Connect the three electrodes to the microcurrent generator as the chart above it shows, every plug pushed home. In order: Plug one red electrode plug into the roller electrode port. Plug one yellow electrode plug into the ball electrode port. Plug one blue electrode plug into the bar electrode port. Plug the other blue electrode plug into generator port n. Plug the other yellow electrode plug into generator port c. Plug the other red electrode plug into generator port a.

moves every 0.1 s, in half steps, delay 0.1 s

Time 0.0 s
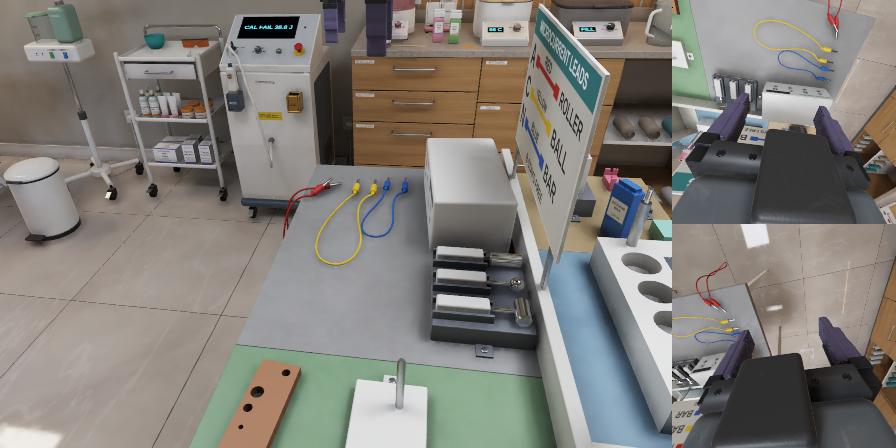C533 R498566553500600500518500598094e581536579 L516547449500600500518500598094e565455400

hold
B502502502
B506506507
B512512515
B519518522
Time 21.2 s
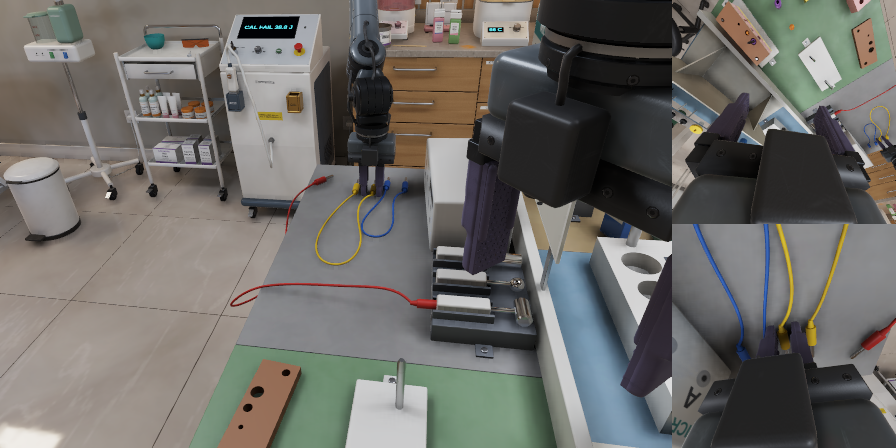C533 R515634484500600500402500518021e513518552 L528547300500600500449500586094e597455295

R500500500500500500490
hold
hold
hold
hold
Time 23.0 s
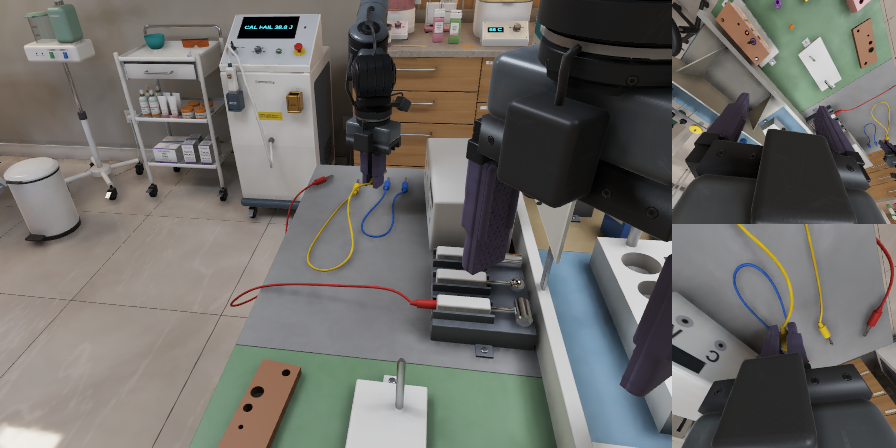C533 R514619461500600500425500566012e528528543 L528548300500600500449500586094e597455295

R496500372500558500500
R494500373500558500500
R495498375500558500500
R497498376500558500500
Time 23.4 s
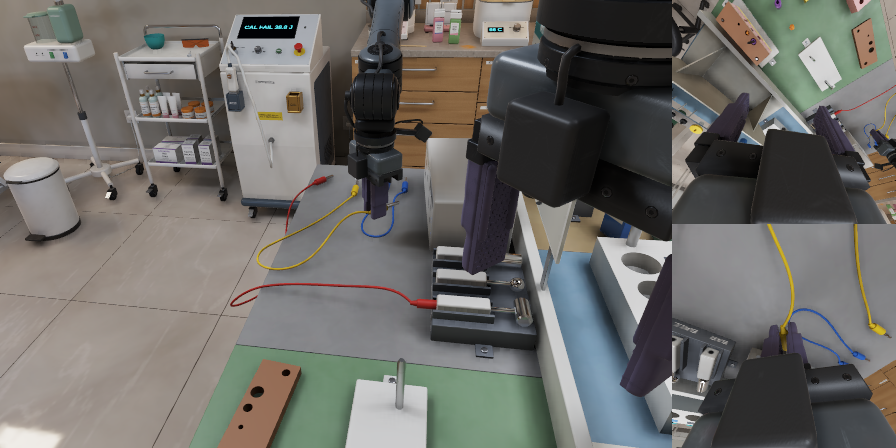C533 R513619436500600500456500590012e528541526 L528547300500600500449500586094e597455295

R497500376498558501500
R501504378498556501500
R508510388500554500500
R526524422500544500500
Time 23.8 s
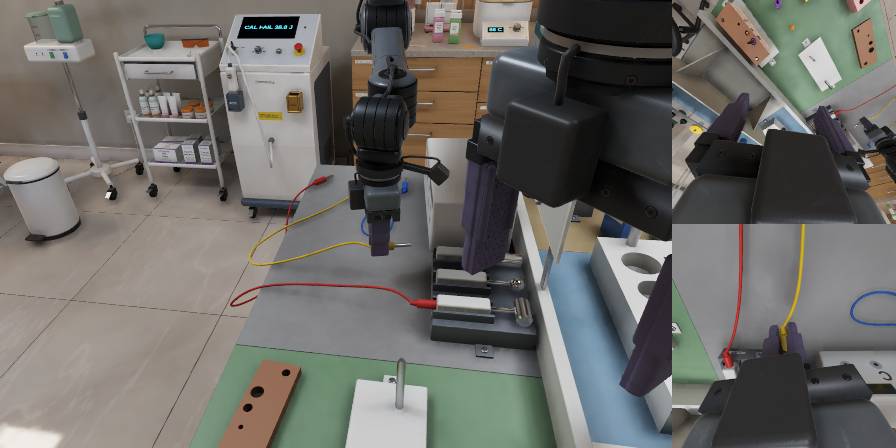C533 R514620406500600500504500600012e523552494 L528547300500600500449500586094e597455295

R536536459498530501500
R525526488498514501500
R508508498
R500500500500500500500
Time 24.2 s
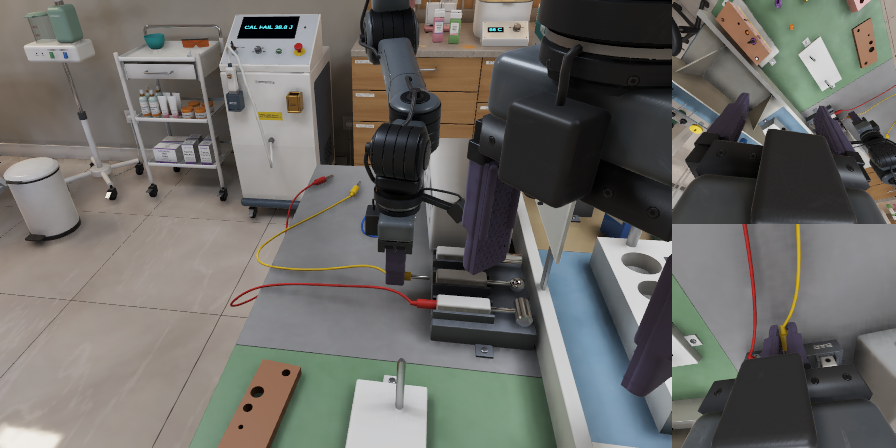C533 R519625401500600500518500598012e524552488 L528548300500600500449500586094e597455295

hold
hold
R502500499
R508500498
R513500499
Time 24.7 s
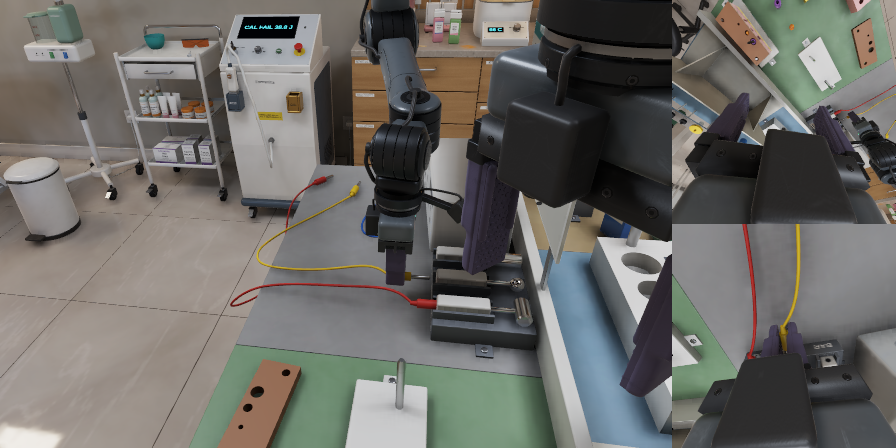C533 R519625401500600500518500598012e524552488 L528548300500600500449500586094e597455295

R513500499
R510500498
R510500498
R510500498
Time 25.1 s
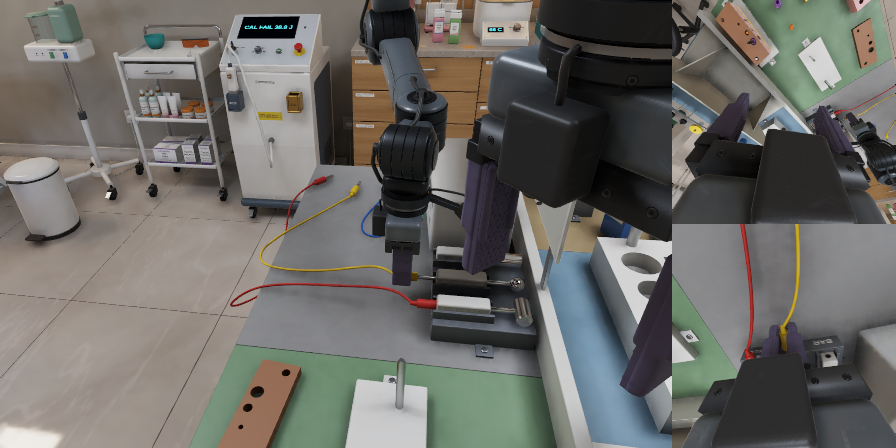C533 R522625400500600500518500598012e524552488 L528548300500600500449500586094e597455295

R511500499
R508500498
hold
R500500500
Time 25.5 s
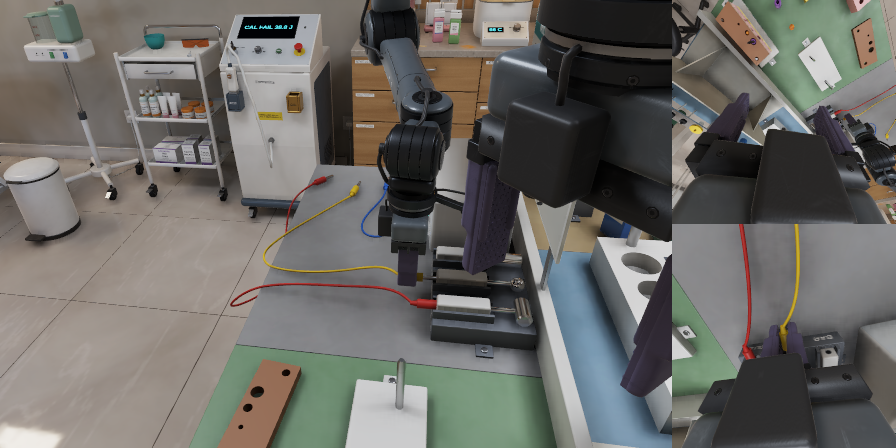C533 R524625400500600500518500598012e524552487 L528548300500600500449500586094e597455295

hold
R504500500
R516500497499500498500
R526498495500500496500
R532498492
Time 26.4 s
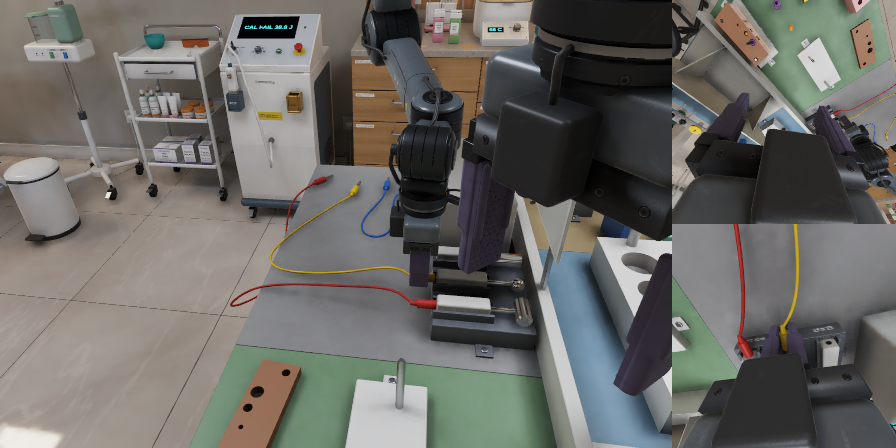C533 R529625399501600500518500598013e525552486 L527548300500600500449500586094e597455295

R532498492
hold
R532498492499498494500
hold
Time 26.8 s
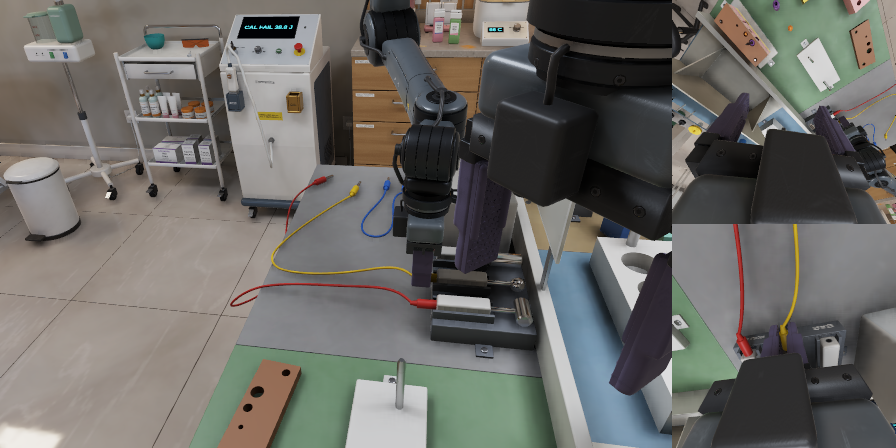C533 R529625399500600500518500598013e525552486 L527548301500600500449500586094e597455295

hold
R515500495498498496515
R504500498498498501500
R500500500
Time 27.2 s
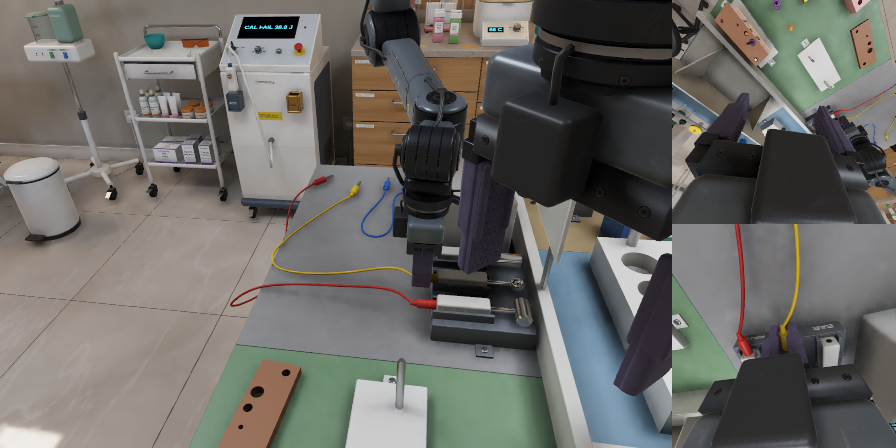C533 R529625399499600500517500599012e524552486 L528548300500600500449500586094e597455295

hold
hold
hold
hold
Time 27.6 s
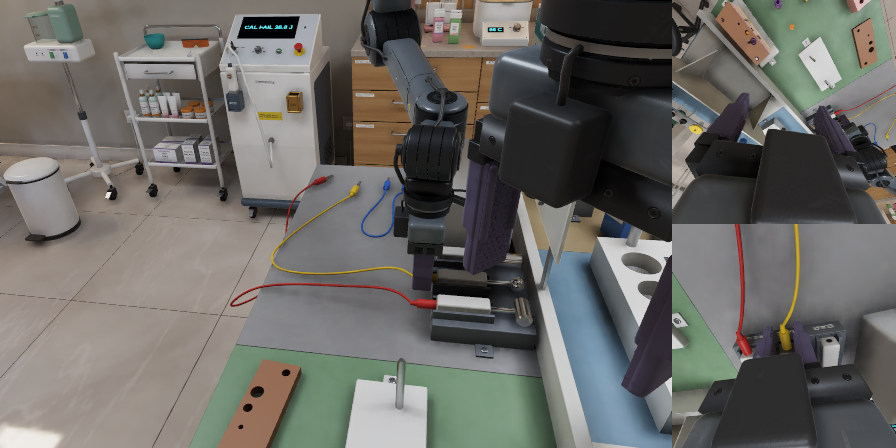C533 R529625399500600500517500599027e524552486 L528548300500600500449500586094e597455295

hold
hold
R491468509499488498500
R483440525499474498500
R486452564497460499500
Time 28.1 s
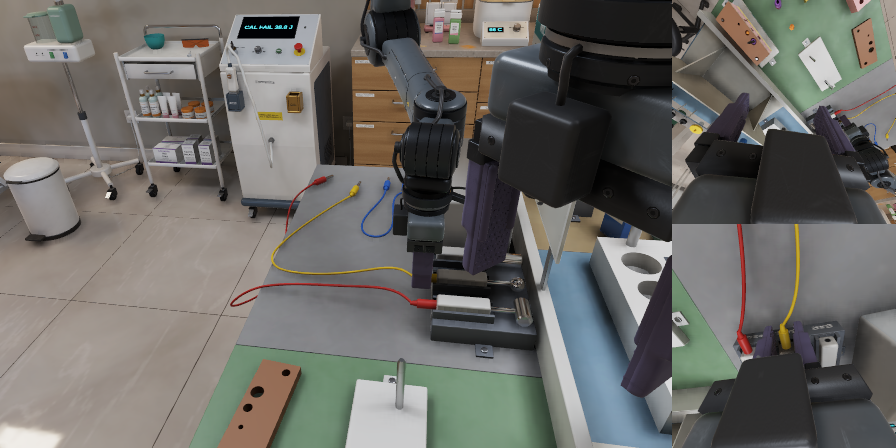C533 R528620400501600499511501599027e521552490 L528547300500600500449500586094e597455295

R498476600497448497500
R507492620497442497500
R507500620497440497500
R506502618497440497500
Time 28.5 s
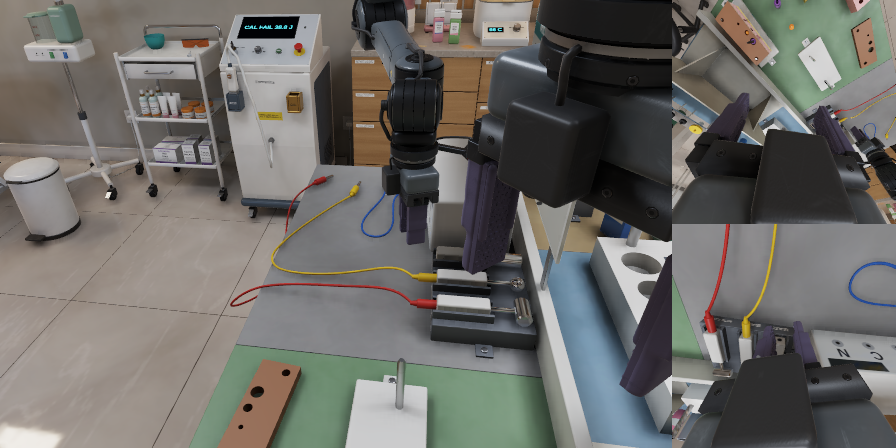C533 R527615422503600497472504596027e522546516 L528548300500600500449500586094e597455295

R509502619497442497500
R507502620497442497500
R506502618497442497500e527426596
R506502618497442497500e507424587
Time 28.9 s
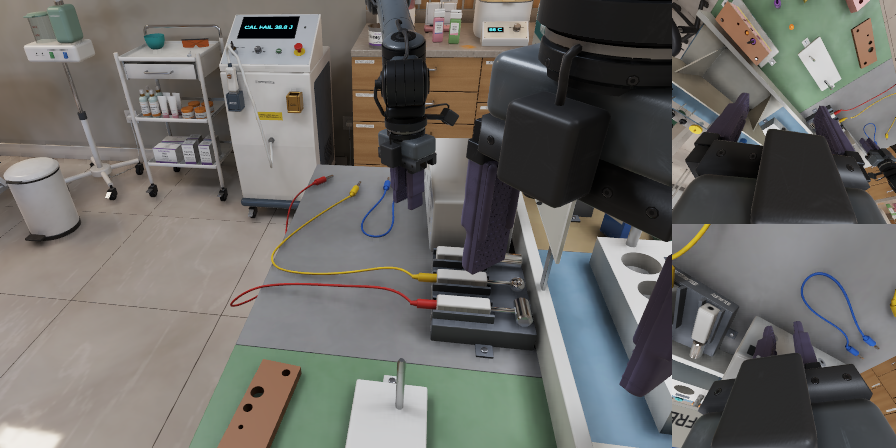C533 R529615448507600496433508573027e529531539 L528547300500600500449500586094e597455295

R506502618497442497500e477422579
R506510614497444497500e447426566
R506520603496448495500e434438548
R505538577498456496500
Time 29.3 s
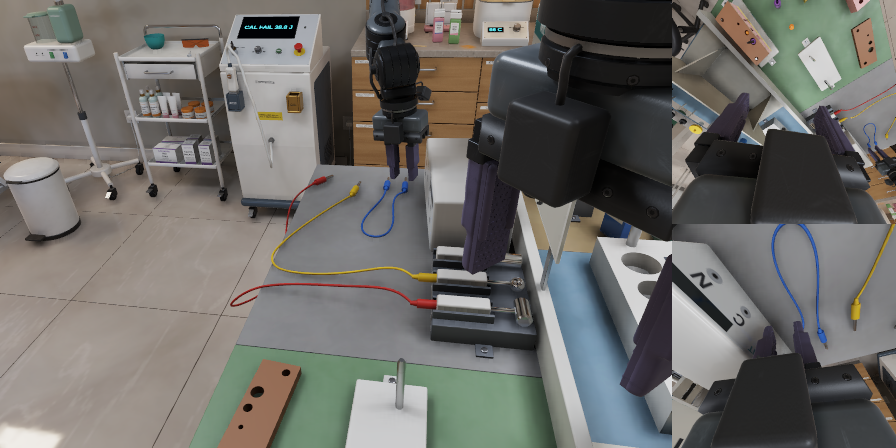C533 R530617474511599497408511537027e519515554 L528548300500600500449500586094e597455295

R503546549499466498500
R501532522497480499500
hold
hold
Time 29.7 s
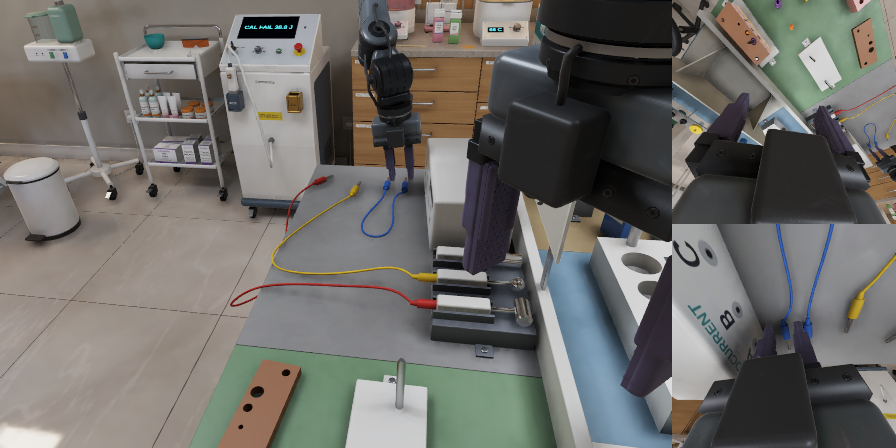C533 R531624483513599497402513516027e515514555 L528547300500600500449500586094e597455295

hold
R504522509
R508542518
R510544513
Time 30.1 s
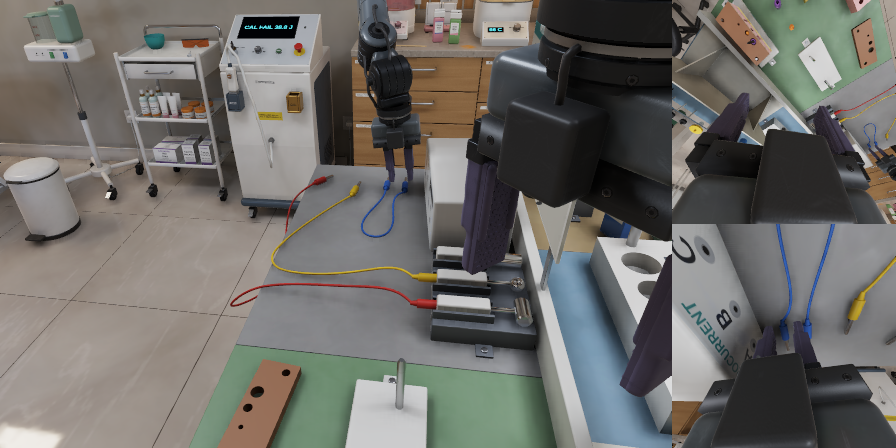C533 R531627484513599498402513516027e516515554 L528547300500600500449500586094e597455295

R507536506
R501520502
R500506500
hold
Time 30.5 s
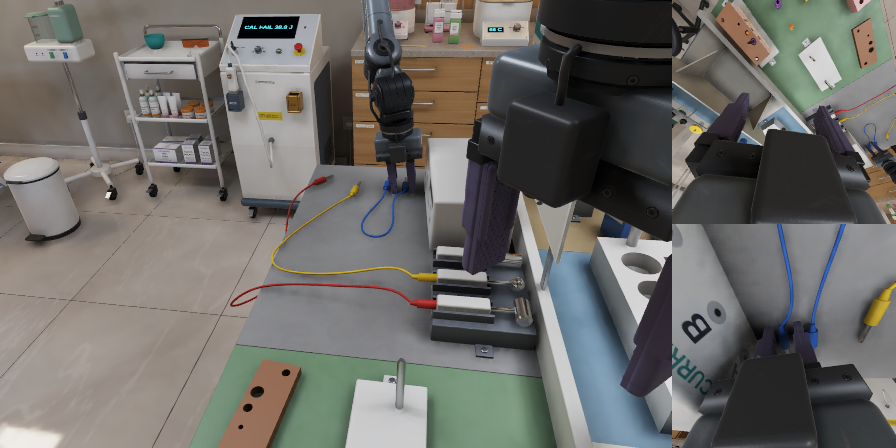C533 R533633485513599497402513517027e517518553 L528547300500600500449500586094e597455295

R501500502500500500484
hold
hold
hold
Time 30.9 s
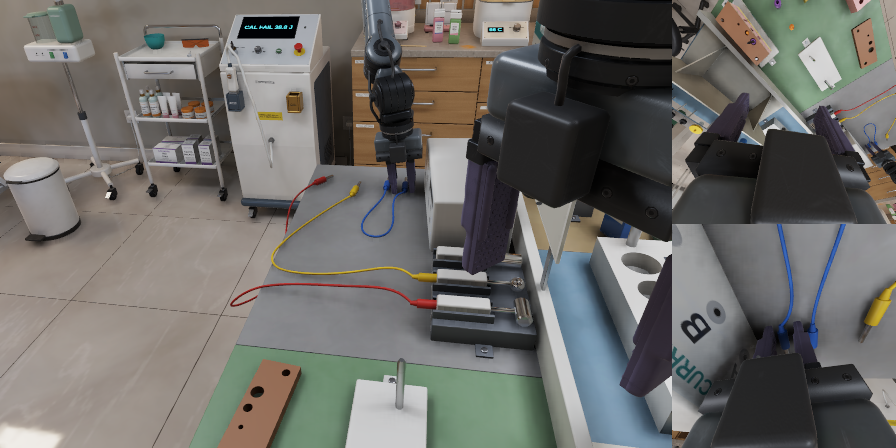C533 R533634486513599497402513517016e517517553 L528548300500600500449500586094e597455295

hold
hold
R499502498
R499506498
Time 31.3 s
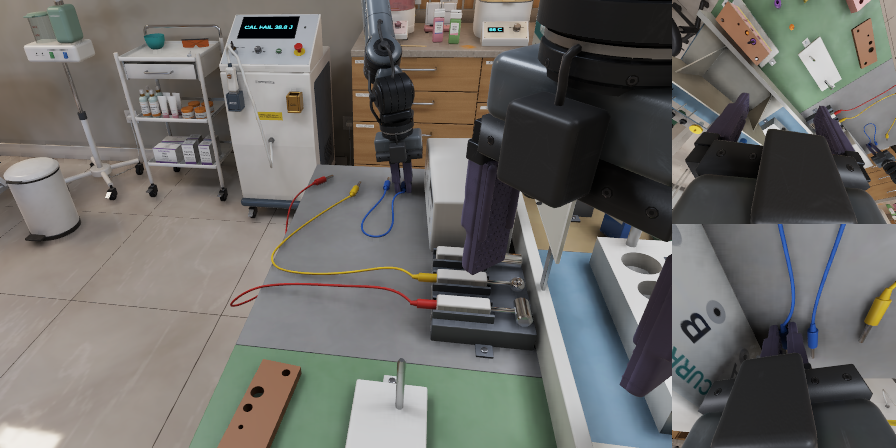C533 R533634486513599497402513517013e517517553 L528547300500600500449500586094e597455295

hold
R498506501
hold
hold
R489470501503512501493
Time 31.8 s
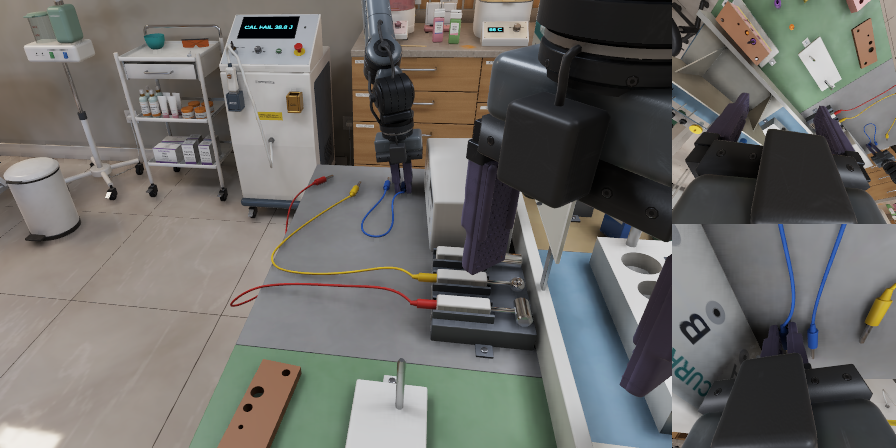C533 R533634486513599497402513517013e517518553 L528548300500600500449500586094e597455295

R480436496503528501493
R475428470503542501493
R473440437503554503500
R476464405504560505500
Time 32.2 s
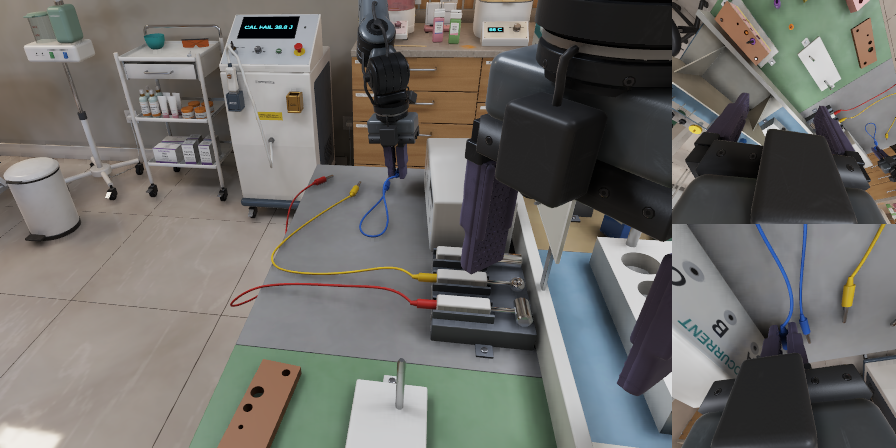C533 R528620479510599496412511545013e520514555 L528548300500600500449500586094e597456295

R478486396504560505500
R477496389503560503500
R477498389503558503500
R480500390504558505500
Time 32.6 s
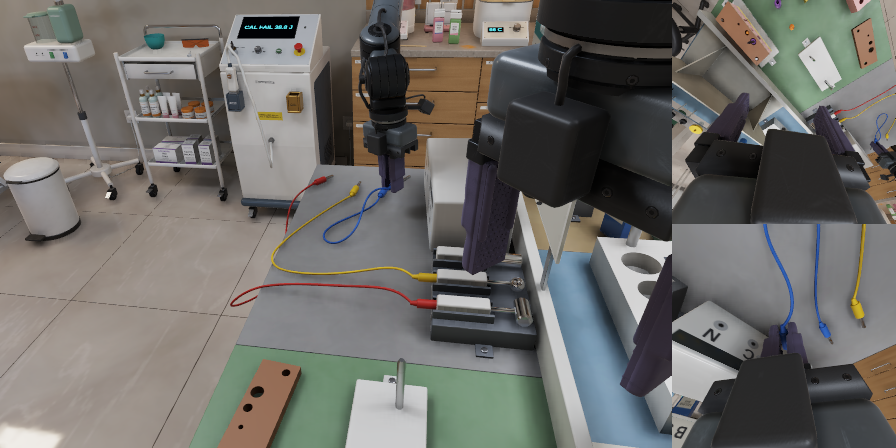C533 R523618455506600496441507580012e534530540 L528547300500600500449500586094e597455295

R478500391504558505500
R476498392503558503500
R481500392503558503500
R486504394504558505500
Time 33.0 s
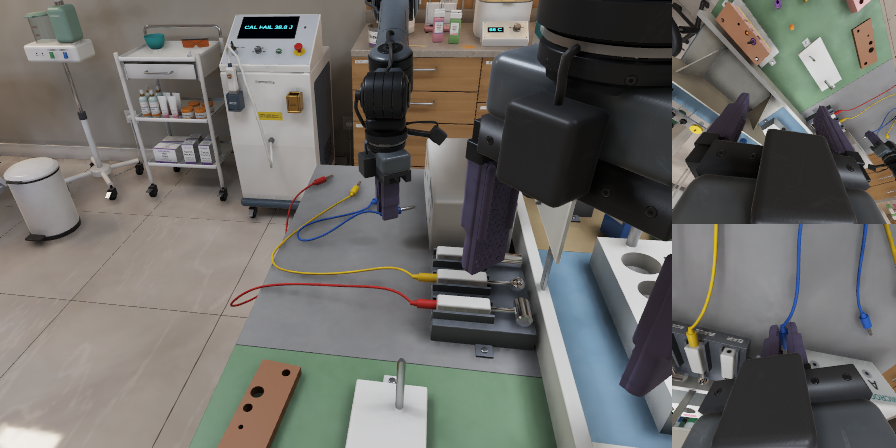C533 R518618431502600498482503598012e528544520 L528548300500600500449500586094e597455295

R492510402503554503500
R513524432503544501500
R533536467503530501500
R524526489501516502500
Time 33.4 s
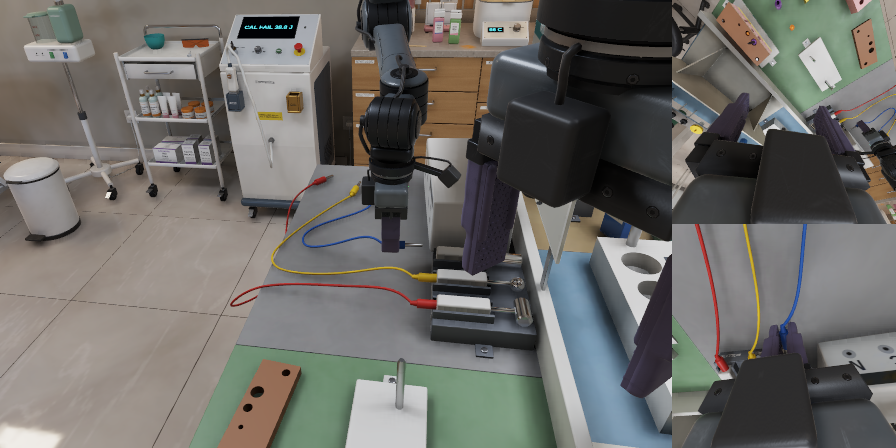C533 R521623416500600501515499599012e523550503 L528547300500600500449500586094e597455295

hold
hold
hold
hold
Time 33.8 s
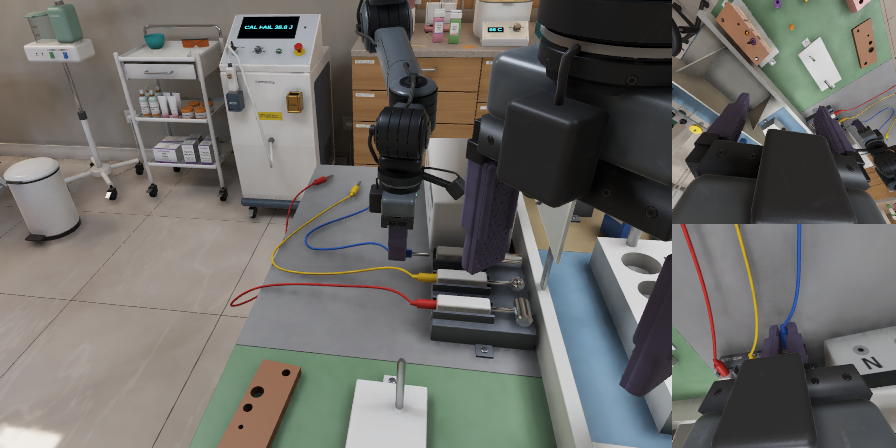C533 R521624415500600500518500598012e523550503 L528548300500600500449500586094e597455295

hold
hold
R503500501
R508500498
R512500497500498500500
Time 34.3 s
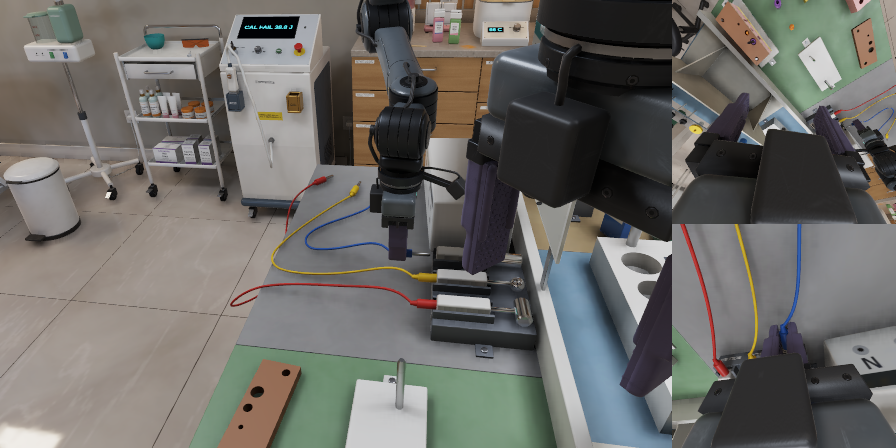C533 R522624415500600500518500598012e523550503 L528547300500600500449500586094e597455295

R512500497
R510500498
R511500499
R510500498
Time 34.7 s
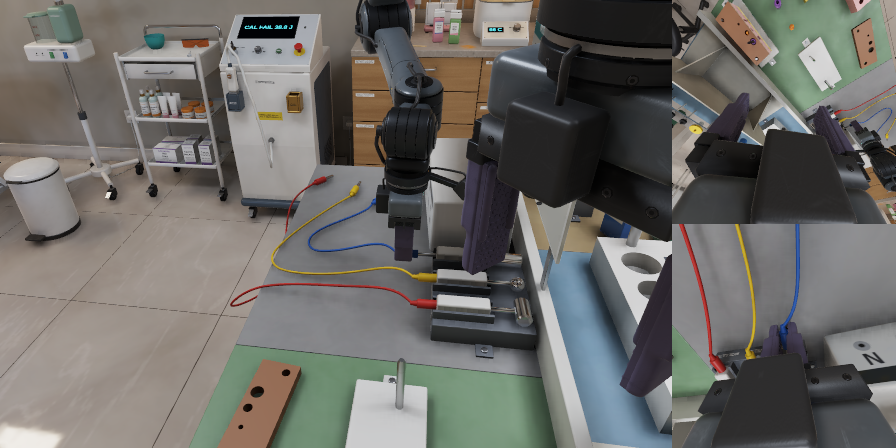C533 R524624415500600500517500599012e522551502 L528548300500600500449500586094e597455295

R510500498
R508500498
hold
hold
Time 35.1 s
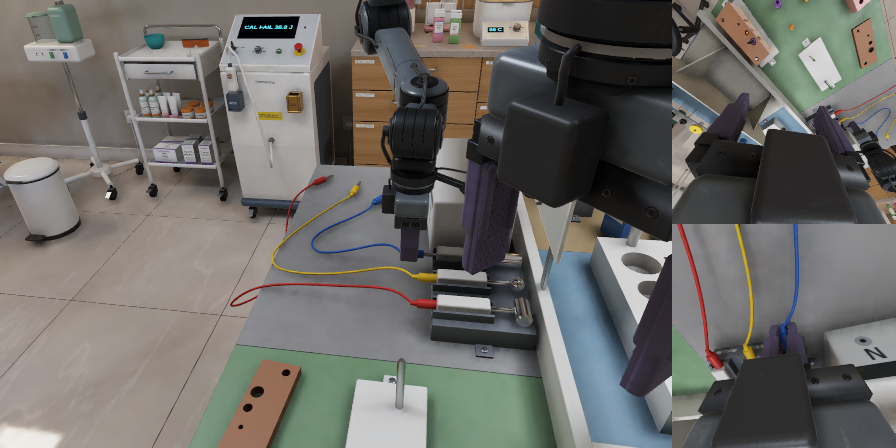C533 R526624415500600500517500599012e522551502 L528547300500600500449500586094e597455295

R514500498499500498500
R526498495
R531498495500500496500
R531498495499500494500
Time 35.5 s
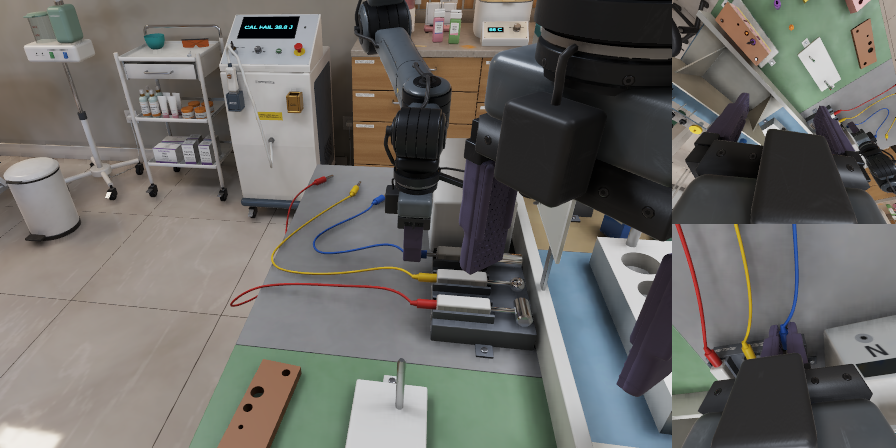C533 R528624414500600500517500598012e522551501 L528548300500600500449500586094e597455295

R534498493
R539498493
R539498493
R530498493
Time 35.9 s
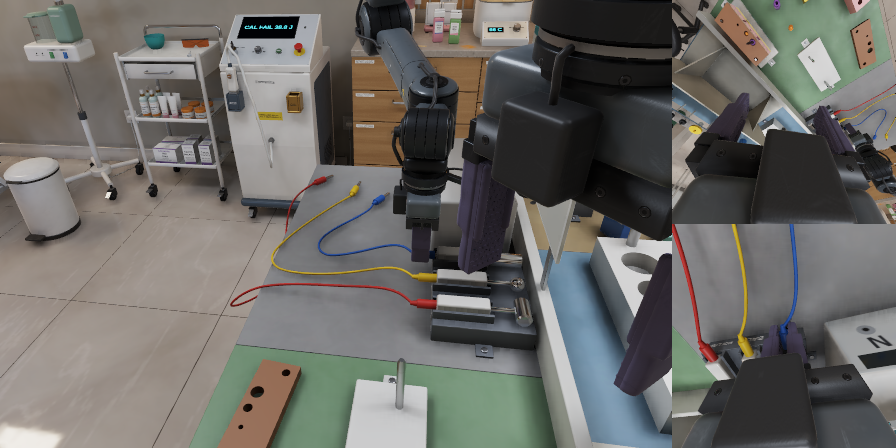C533 R531624414501600500517500598013e523551500 L527548300500600500449500586094e597455295

R532498494
hold
hold
R515500495498498496514
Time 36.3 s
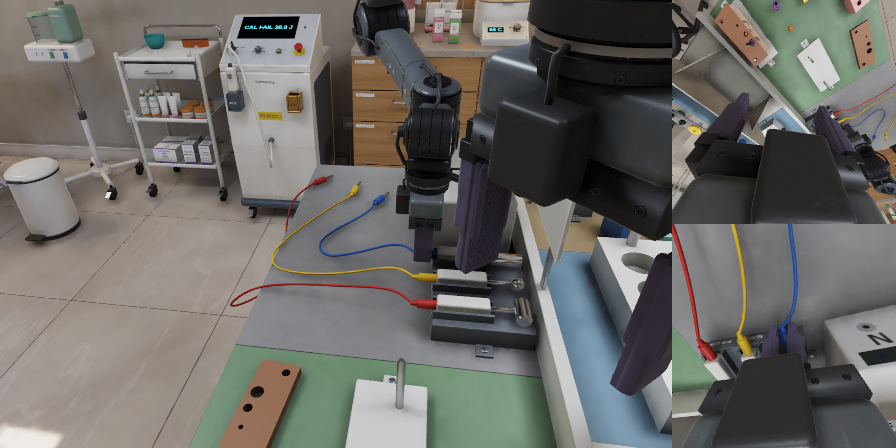C533 R531624414500600500518500598012e522551500 L527548300500600500449500586094e597455295

R504500498500498500500
R500500500
hold
hold
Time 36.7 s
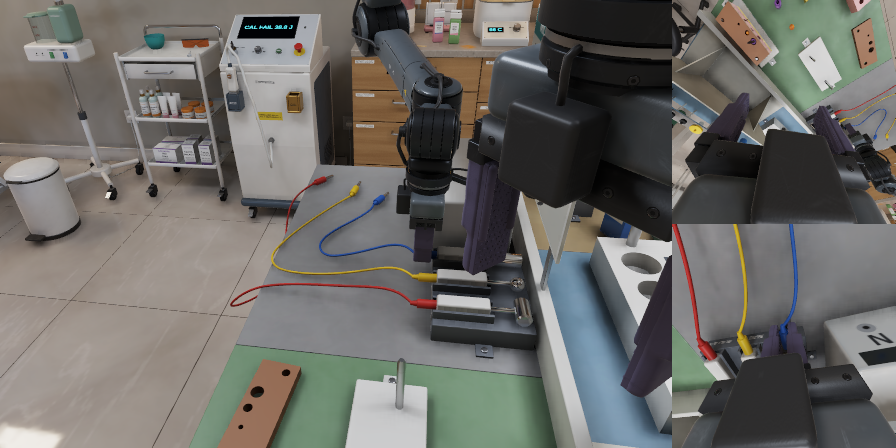C533 R532624414500600501517499599021e521551500 L528547300500600500449500586094e597455295

hold
hold
hold
R488468508498488501500
R476442524500472500500
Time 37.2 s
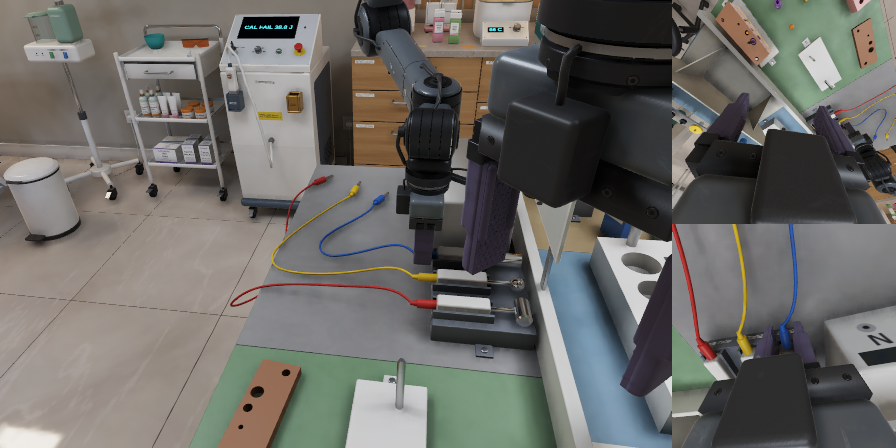C533 R531623414500600500516500599026e520551501 L528547300500600500449500586094e597455295

R468452563500456500500
R470478598500446500500
R472494616502442499500
R472500615502440499500
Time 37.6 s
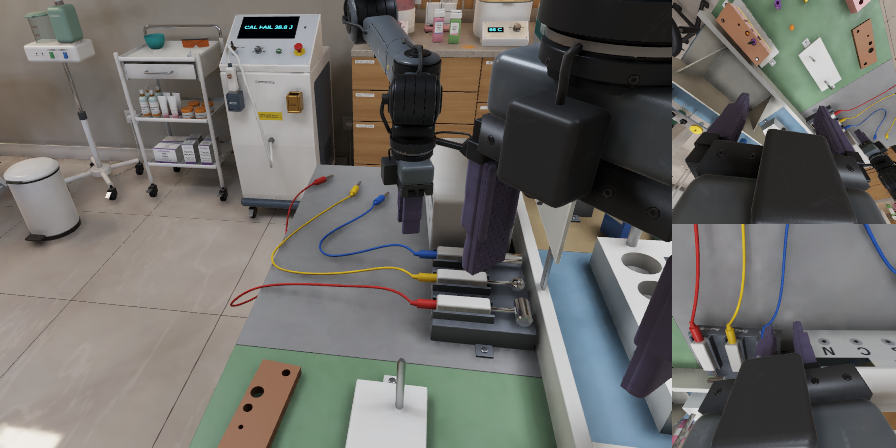C533 R525615430500600500481500598026e518544521 L528548300500600500449500586094e597456295

R475502613500440500500
R474506616500440500500e519430597
R473514612501440502500e513430584
R473522603501444502500e502438565
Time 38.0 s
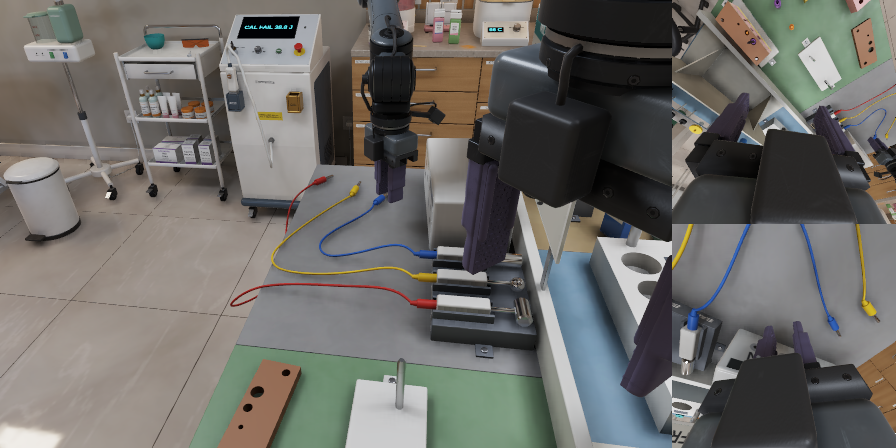C533 R519616455500600500439500579026e522529542 L528547300500600500449500586094e597455295

R484538576500454500500e481460540
R487546548500464500500e465482514
R492532521500480500500e477496502
Re493500499
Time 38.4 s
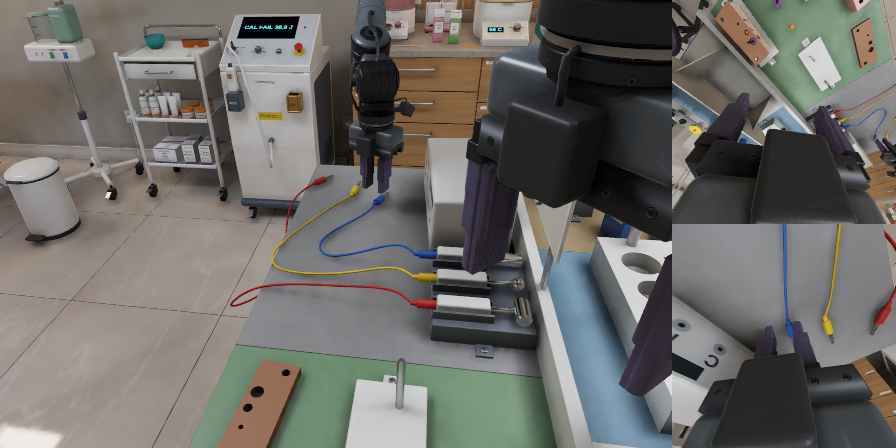C533 R515624469500600500417500556026e518524548 L528547300500600500449500586094e597455295

hold
R500500500500500500500
hold
R501504502
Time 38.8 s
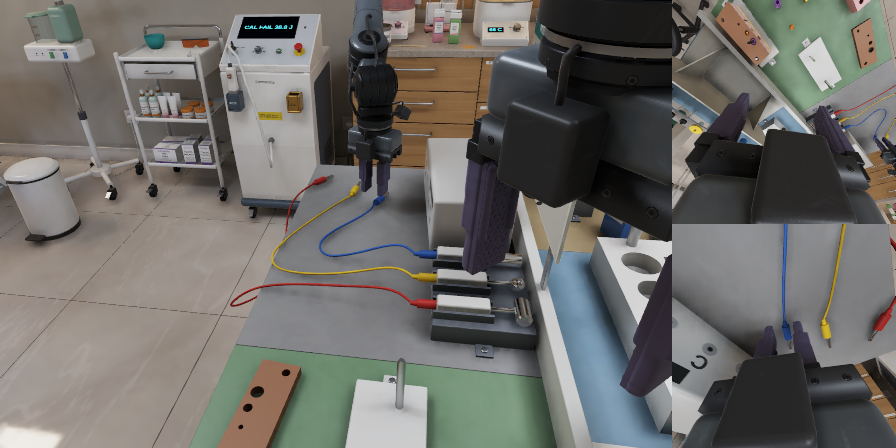C533 R515624470500600500416500555026e518524548 L528547300500600500449500586094e597455295

R503520507
R507538515500498500500
R506542513
R505536506
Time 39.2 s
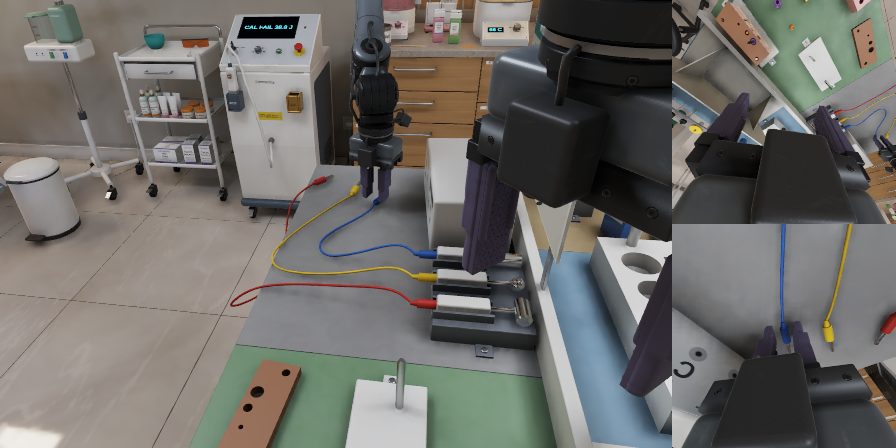C533 R516630472500600500416500554026e517524547 L528548300500600500449500586094e597455295

R503522501
hold
hold
R498498501500500500485
hold
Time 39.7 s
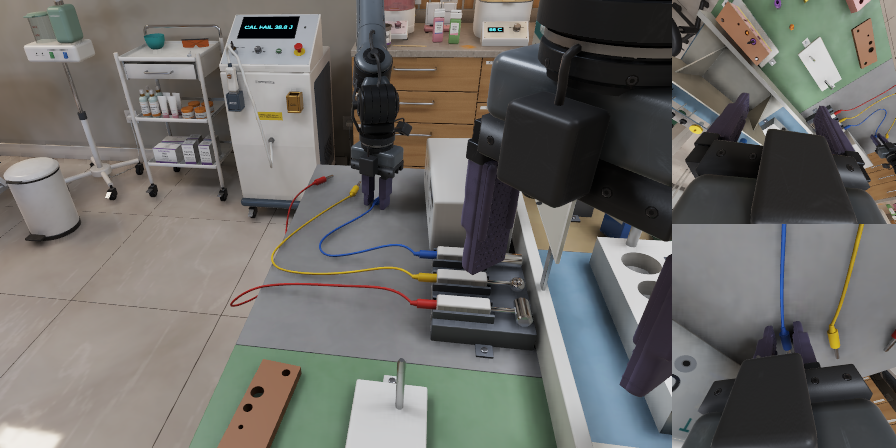C533 R517634472500600500416500554026e517526546 L528547300500600500449500586094e597455295

hold
hold
hold
hold
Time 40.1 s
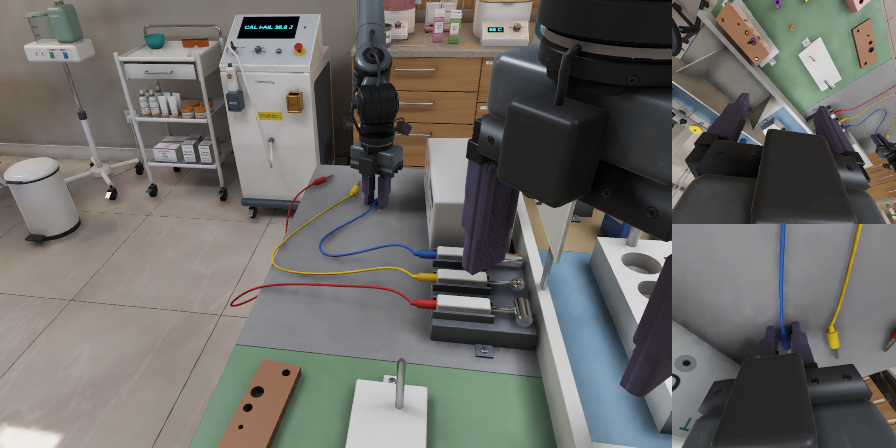C533 R517633472500600500416500554013e517526546 L528547300500600500449500586094e597455295

R500502500
R500506500
R500508500
R501508502
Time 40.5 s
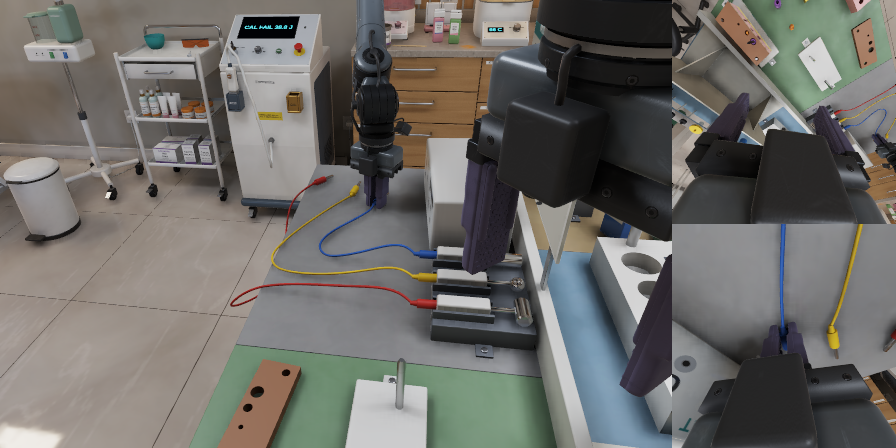C533 R517634472500600500416500554013e517526546 L528547300500600500449500586094e597455295

hold
R501504502
hold
R501498502500502500493
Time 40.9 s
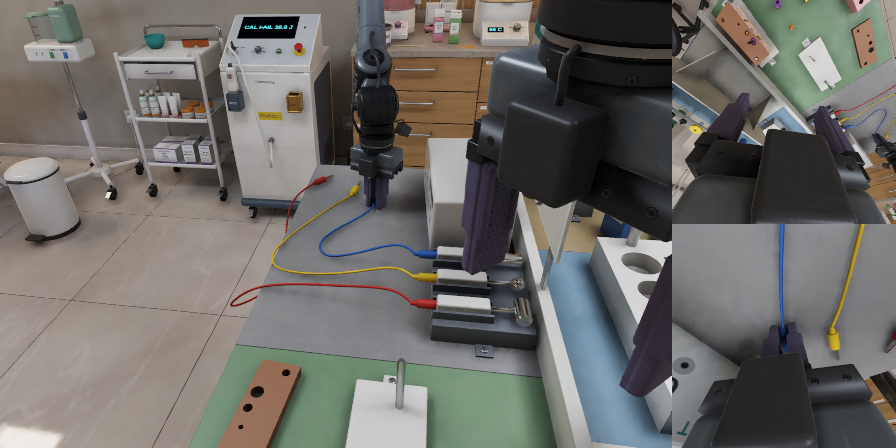C533 R517634472500600500416500554013e517526545 L528548300500600500449500586094e597455295

R501474502500512500493
R501448497500526500493
R500436485500542500500
R500438467500554500500
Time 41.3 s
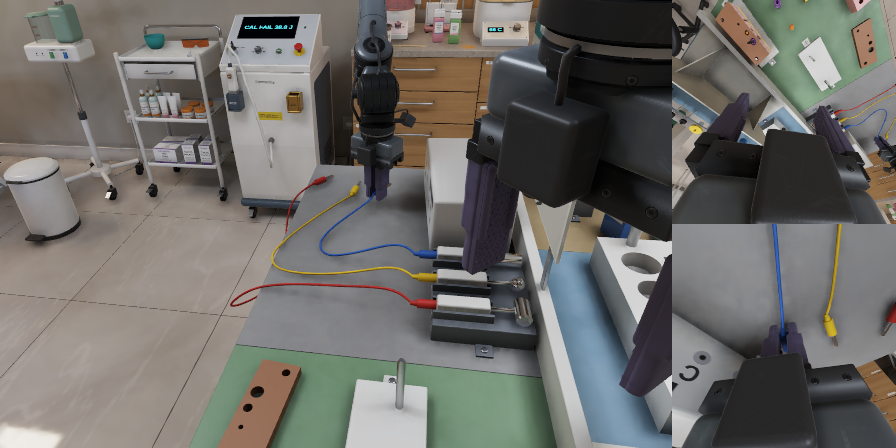C533 R517627472500600500424500565013e519524548 L528548300500600500449500586094e597455295

R501456445500558500500
R501478427500558500500
R500492419500560500500
R501500420501558502500
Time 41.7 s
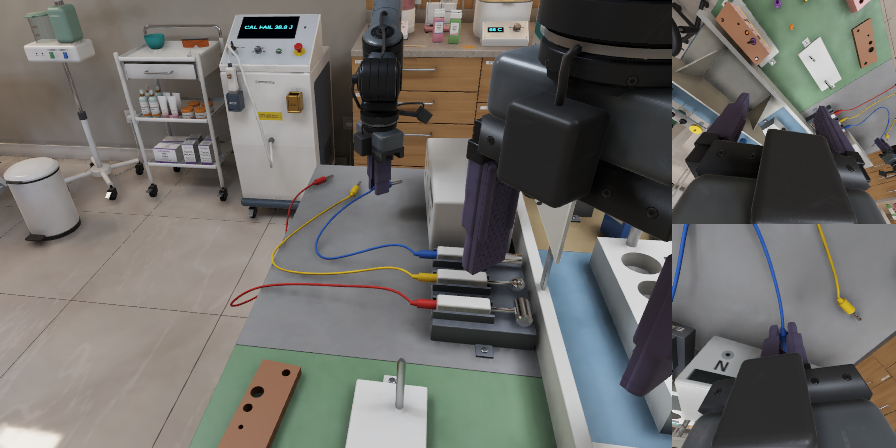C533 R517619456500600500466500594012e531531540 L528547300500600500449500586094e597455295

R508508426501556502500
R514516434500552500500
R528526456499542498500
R533532480500530500500
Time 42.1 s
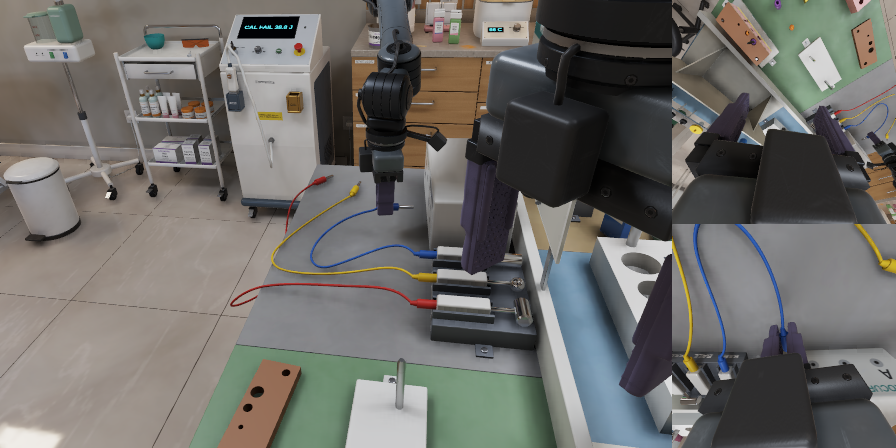C533 R520622442500600500504500600012e528540528 L528547300500600500449500586094e597455295

R521520497500516500500
R506506499
hold
hold
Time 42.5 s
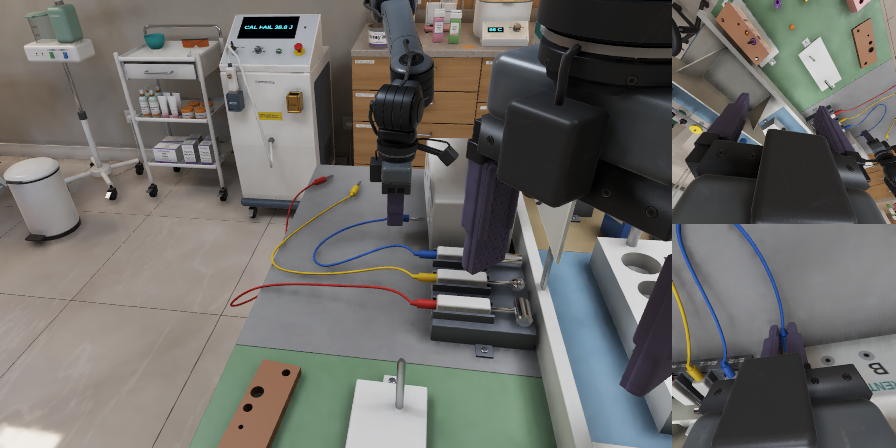C533 R523625442500600500511500599012e528541526 L528547300500600500449500586094e597455295

R500500500
R504500500
R508500498
R511500499
R511500499
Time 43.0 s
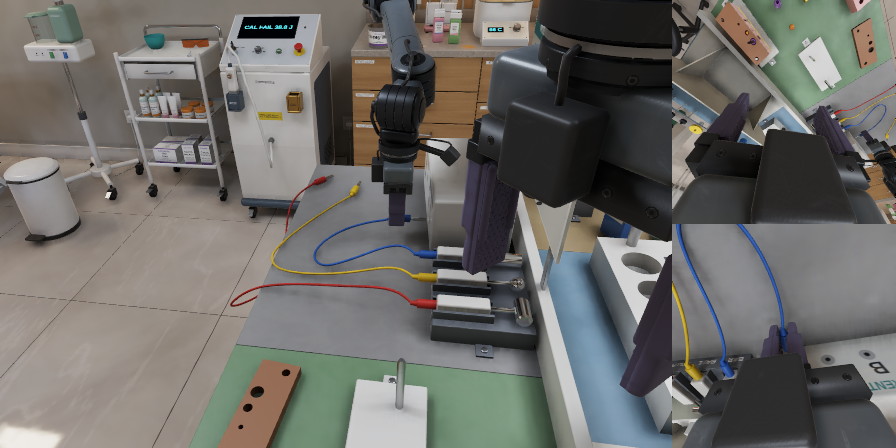C533 R524625442500600500511500599012e527541526 L528547300500600500449500586094e597455295

R513500499
R513500499e480502500
R514500498500500500500e484502499
R517500499
